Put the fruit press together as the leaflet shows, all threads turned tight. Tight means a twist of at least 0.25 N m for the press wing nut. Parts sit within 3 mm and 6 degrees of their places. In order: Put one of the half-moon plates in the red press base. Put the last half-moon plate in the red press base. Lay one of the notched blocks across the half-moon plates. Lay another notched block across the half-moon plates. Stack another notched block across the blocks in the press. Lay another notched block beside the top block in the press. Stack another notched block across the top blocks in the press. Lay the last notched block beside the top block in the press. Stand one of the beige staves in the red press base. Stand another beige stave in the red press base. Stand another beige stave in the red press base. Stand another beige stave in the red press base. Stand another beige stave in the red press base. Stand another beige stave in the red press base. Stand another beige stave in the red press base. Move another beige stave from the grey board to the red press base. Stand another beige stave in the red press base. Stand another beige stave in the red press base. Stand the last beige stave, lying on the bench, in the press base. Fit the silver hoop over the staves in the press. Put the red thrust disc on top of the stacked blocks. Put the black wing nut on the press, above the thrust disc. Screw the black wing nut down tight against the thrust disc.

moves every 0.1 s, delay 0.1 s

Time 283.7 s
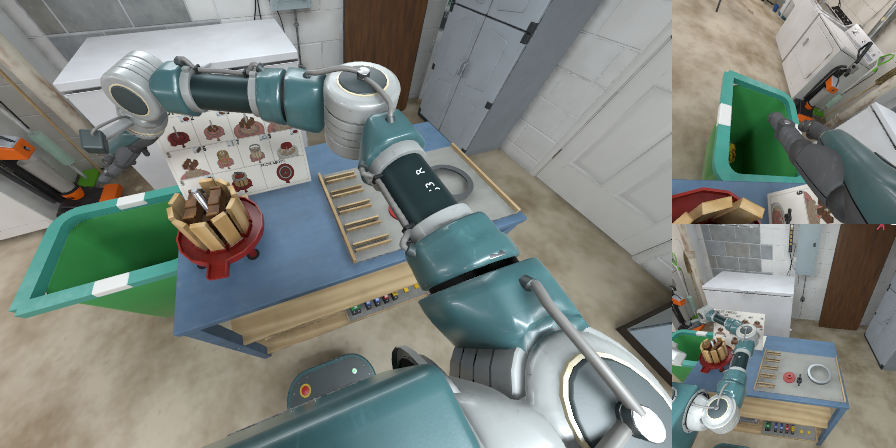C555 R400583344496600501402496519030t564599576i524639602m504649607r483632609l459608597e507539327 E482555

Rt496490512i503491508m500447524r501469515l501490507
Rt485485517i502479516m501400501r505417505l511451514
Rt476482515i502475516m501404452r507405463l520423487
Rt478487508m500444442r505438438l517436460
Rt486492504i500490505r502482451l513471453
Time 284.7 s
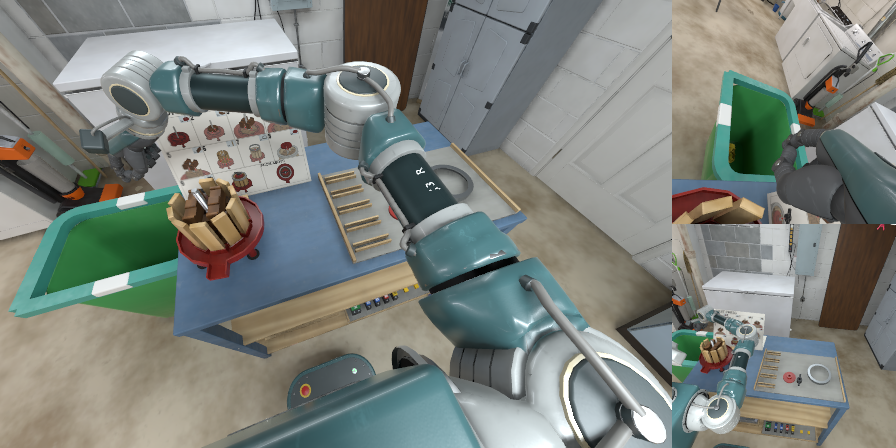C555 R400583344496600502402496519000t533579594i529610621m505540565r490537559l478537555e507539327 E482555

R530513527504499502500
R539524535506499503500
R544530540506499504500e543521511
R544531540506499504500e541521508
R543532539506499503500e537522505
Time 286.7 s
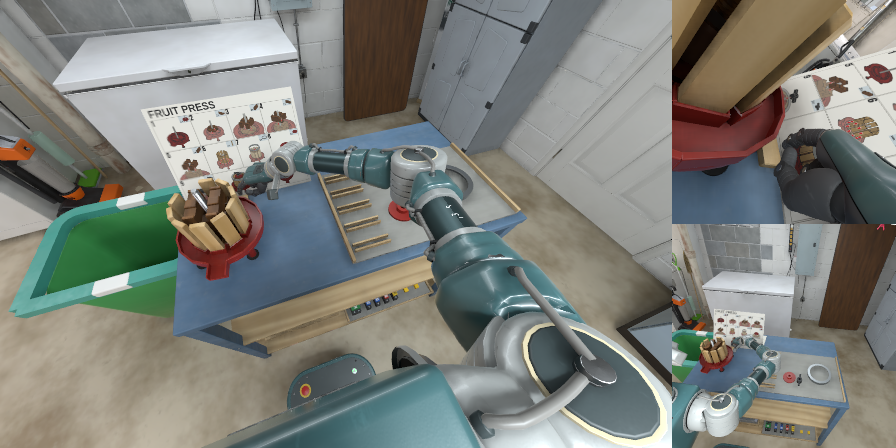C555 R437634379486597520403483516000t533578594i529610621m505540564r490538559l478537555e537571330 E482555

R498514499
R498514499
R499509499
R499507498
R500506498
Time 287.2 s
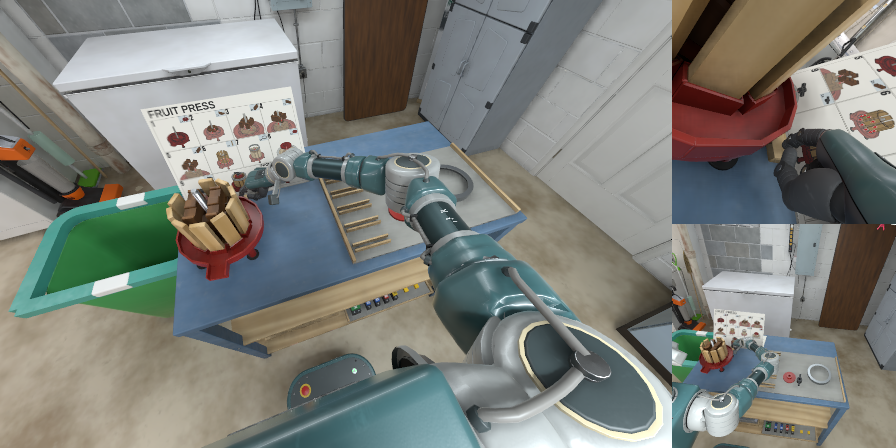C555 R437640380486597519403483516000t533578594i529610621m505540564r490538559l478537555e535575329 E482555

hold
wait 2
Ri500499501
R501500499
R506500500
R512501501
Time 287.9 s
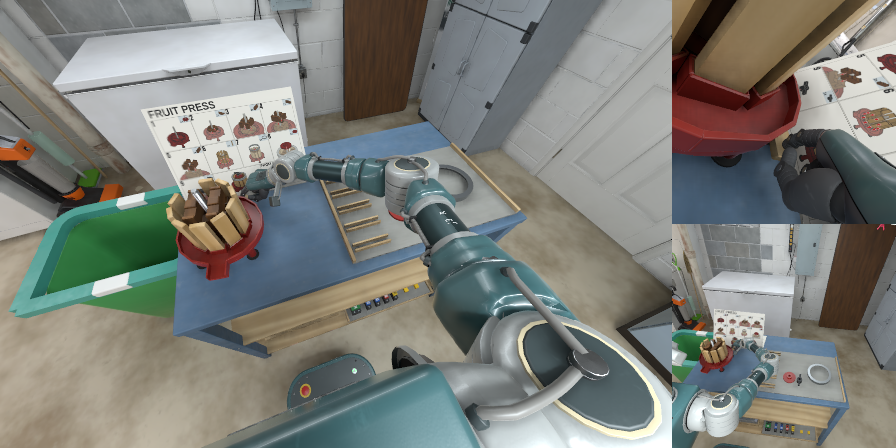C555 R437641380486597520403482516000t533578594i529611621m505540564r490538559l478537555e535576329 E482555

R516500502i500497501e512498501
R517500502
R516500502
R515500501
R514499501i500501499
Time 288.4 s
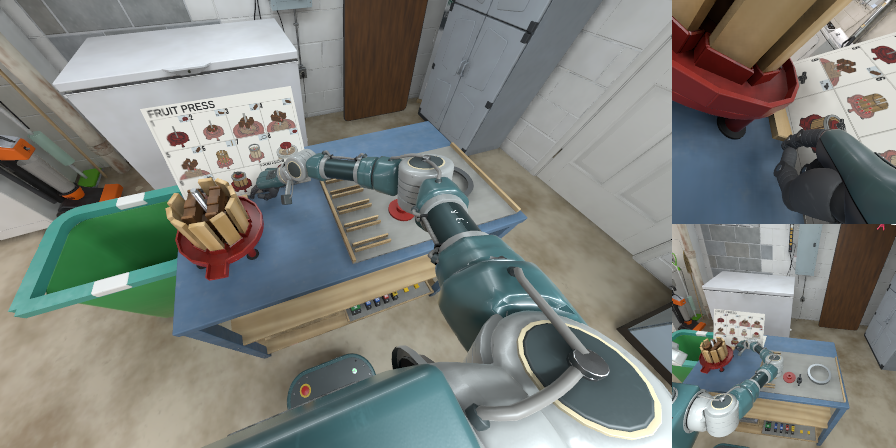C555 R445641381486597520403483516000t533578594i529609622m505540564r490538559l478537555e541575328 E482555

R515499501
R517499501
R520499501
R523499501
R524500502
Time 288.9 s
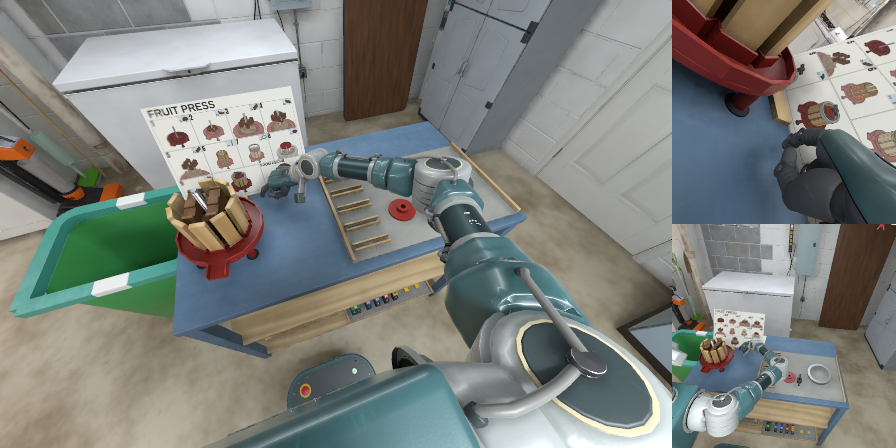C555 R454641383486597520403483516000t533578594i529610621m505540564r490538559l478537555e549575328 E482555

R524499501e518499496
R524499500e518498496
R524499498e520498495
R525500497
R524500495
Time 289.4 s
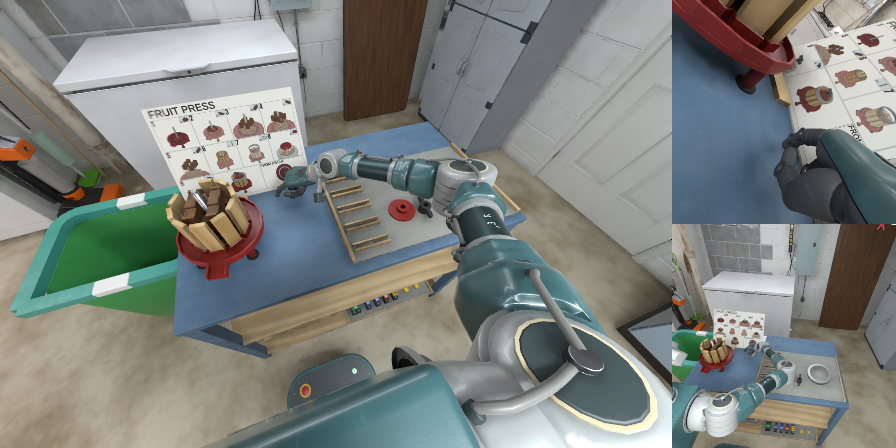C555 R467641383486597520403483516000t533578594i529610621m505540564r490538559l478537555e559575325 E482555

R523500493
R521500492
R519499491
R517499490
R515499491
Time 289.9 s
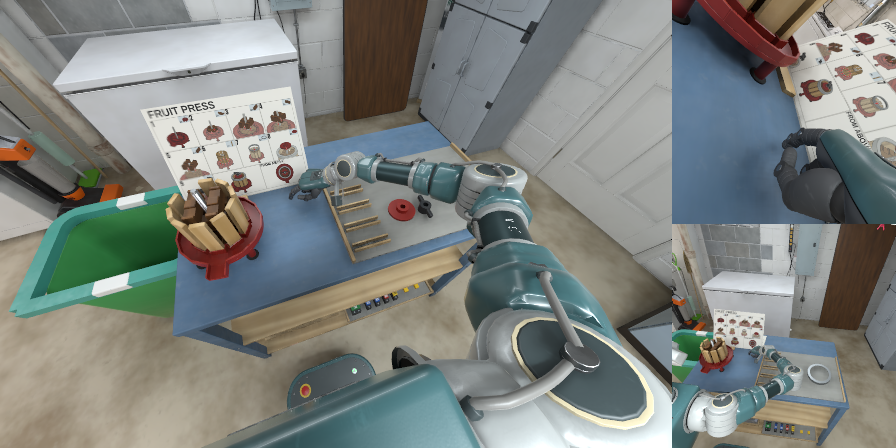C555 R478641380486597520403483516000t533578594i529610621m505540564r490538559l478537555e569574322 E482555

R509499494
hold
hold
R498498499
R492491501501499502500
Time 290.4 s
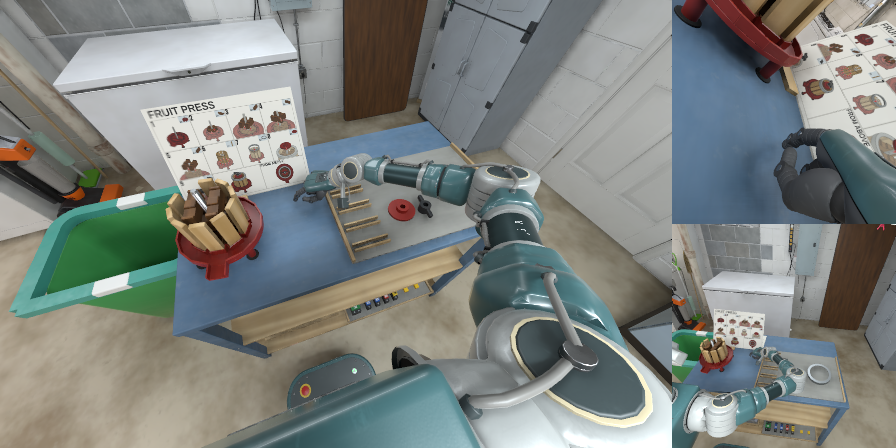C555 R481641378486597520403483516000t533578594i529610621m505540564r490538559l478537555e573574320 E482555

R483485505501499504500
R469487509501499506500
R458494511501499506500e468509510
R451501507501499506500e462511510
R449501503502499506500
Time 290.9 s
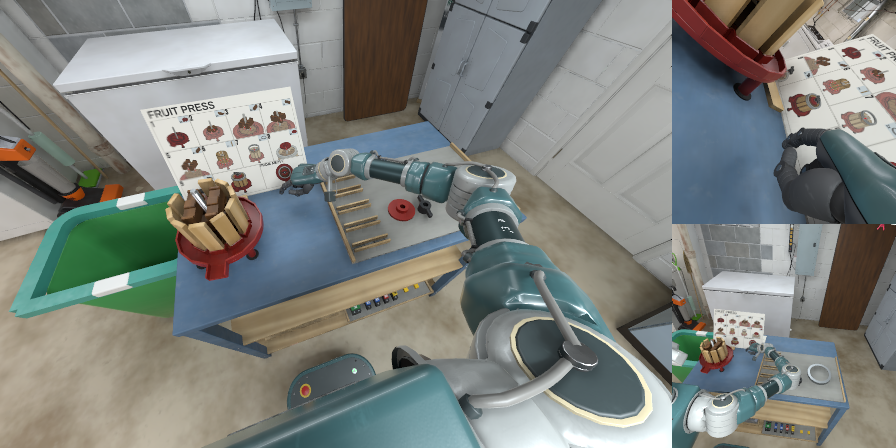C555 R467637383478595521404475514000t533578594i529610621m505540564r490538559l478537555e566576323 E482555

R450503497502499505500
R451503494502499505500
R455504492
R461505492501500502500e468506502
R470504493e475503501
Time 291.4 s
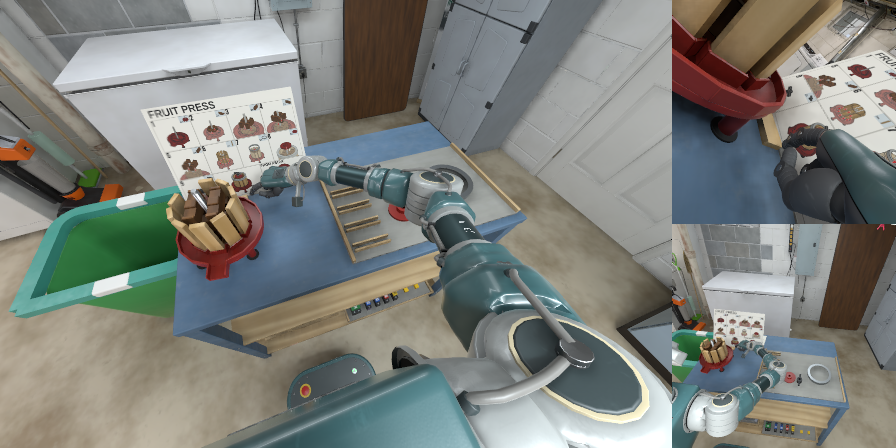C555 R445639382471593522406468512000t533578594i529610621m505540564r490538559l478537555e547582325 E482555

R480505494e481504500
R489506496e488506498
R495508497e493507497
R499509498e495508496
R500508498e496507496
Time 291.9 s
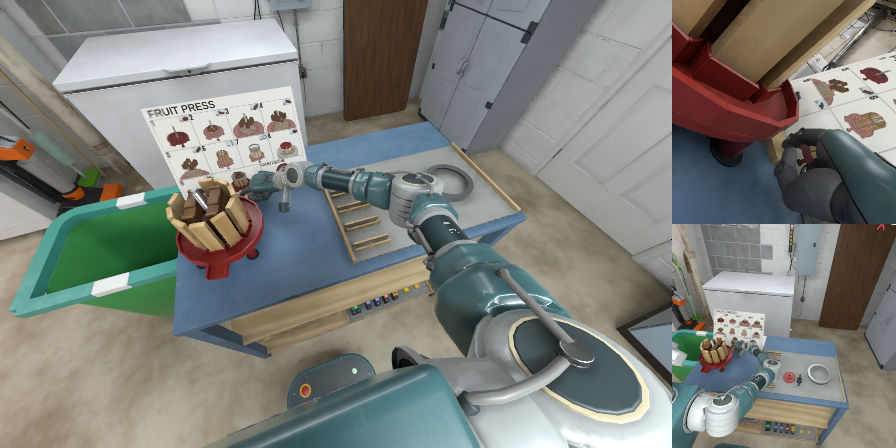C555 R436643380470593522406467512000t533578594i529610621m505540564r490538559l478537555e539583325 E482555

Re497505498
R500503498500500500500i500499501
hold
hold
R503501499i500497501
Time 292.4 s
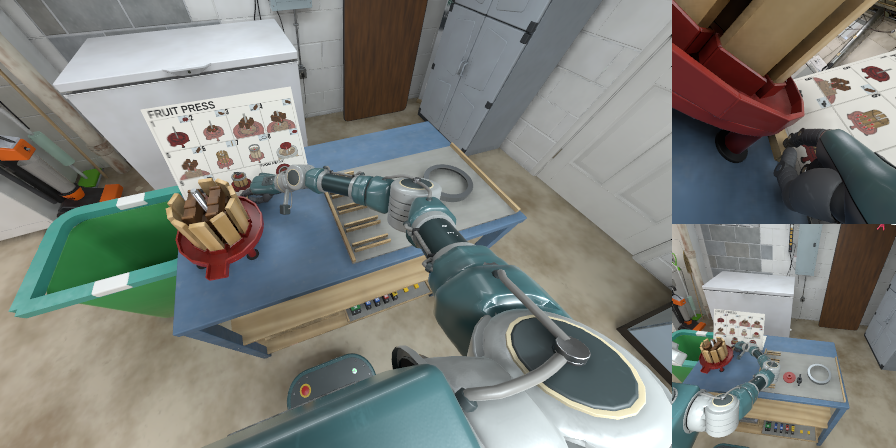C555 R435644380469592522407466512000t533578594i529612621m505540564r490538559l478537555e538586325 E482555

R507501500
R510501500i500496501
R511501500i500495502
R511501500
R510501500i500494502
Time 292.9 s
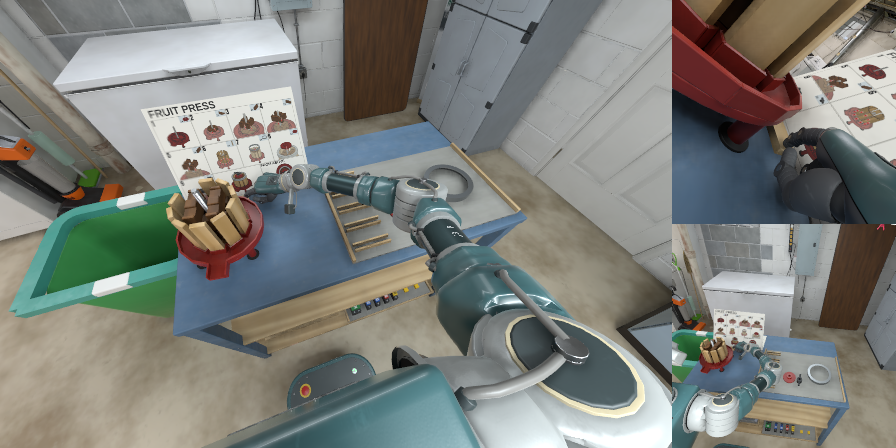C555 R439644381469592523407466512000t533578594i529612620m505540564r490538559l478537555e541586324 E482555

R510501500
R510502500i500494502
hold
R502500499i500500501
Ri500503499
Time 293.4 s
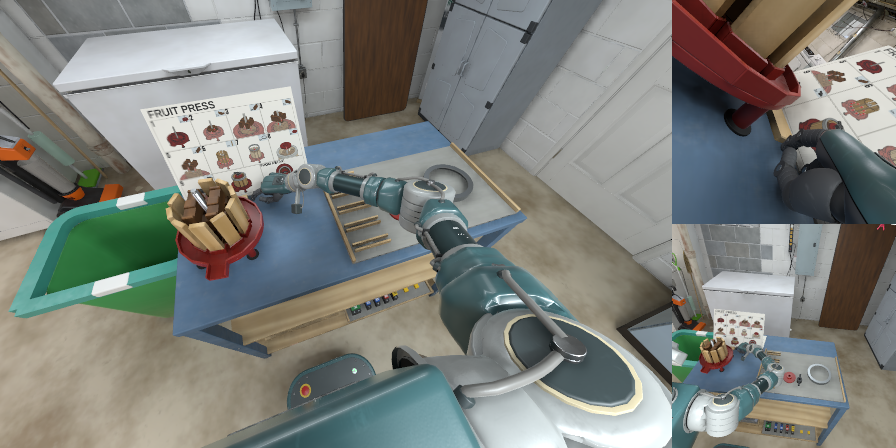C555 R443645381469593522407466512000t533578594i529606622m505540564r490538559l478537555e545586324 E482555

Ri500503499
R500497498
R503489500502499498500
R504481502504497496500e503482508
R498479505507494493500
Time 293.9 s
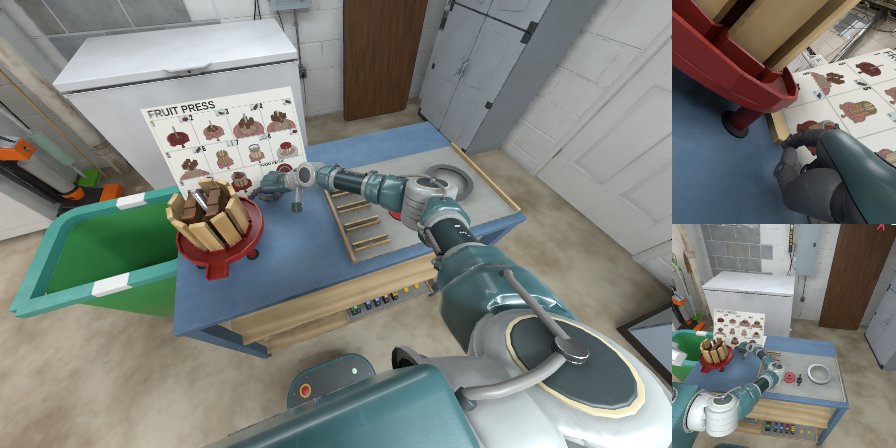C555 R444642382471593524406468510000t533578594i529609622m505540564r490538559l478537555e545585324 E482555

R490484507510491490500
R483489507513489488500
R481491507515489488500
R480492506517489489500
R480493506518489490500
